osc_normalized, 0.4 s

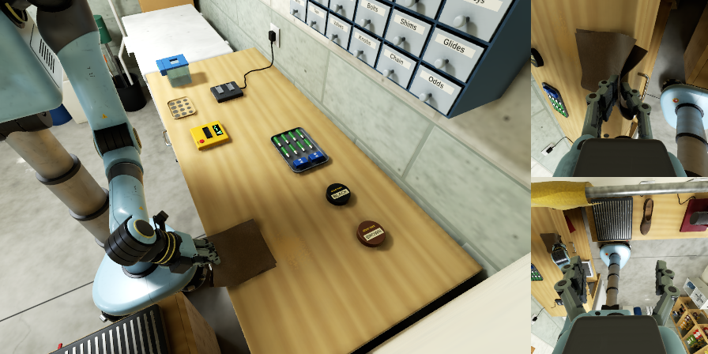R 622 -97 1419, 0 0 -100, 0 -100 0, 104. L 487 340 926, -1 51 -86, 2 -86 -51, 3. Camera 810 357 1568, -59 26 -76, 43 90 -3

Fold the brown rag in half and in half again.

[0.000, 0.000, 0.000, 0.000, 0.000, 0.000, -1.00, -0.010, 0.236, 0.130, -0.374, 0.000, 0.000, 1.00]
